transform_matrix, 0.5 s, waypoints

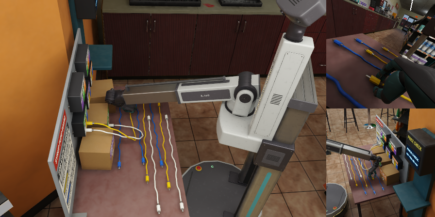R 720 -83 767, 12 -26 -96, -87 -49 2, 24, tips 15 28 122, 24 67 123, 7 67 123, -9 31 78, -18 32 70. Base. Camera 164 1272 2095, 17 -73 -66, -96 -29 6
matrix: 0.471 -0.874 0.120 0.720 -0.835 -0.486 -0.258 -0.083 0.284 0.022 -0.959 0.767; gripper: 0.024; thumb: 0.015 0.028 0.122; index: 0.024 0.067 0.123; middle: 0.007 0.067 0.123; ring: -0.009 0.031 0.078; little: -0.018 0.032 0.070
base: 0.000 0.000 0.000

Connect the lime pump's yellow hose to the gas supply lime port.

matrix: 0.471 -0.874 0.123 0.721 -0.835 -0.486 -0.257 -0.083 0.284 0.019 -0.959 0.766; gripper: 0.011; thumb: 0.015 0.033 0.122; index: 0.024 0.062 0.123; middle: 0.006 0.059 0.123; little: -0.017 0.032 0.071
